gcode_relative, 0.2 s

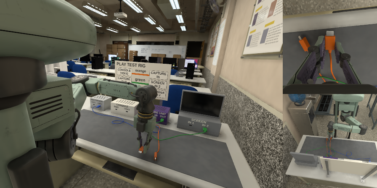R 504 -170 45, 0 0 -100, 11 99 0, 19. Base. Camera 33 -322 435, 90 33 -28, 36 -93 5

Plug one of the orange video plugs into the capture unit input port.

G91 G1 X4.2 Y1.1 Z8.5 A0.0 B0.0 C3.5 S10.2
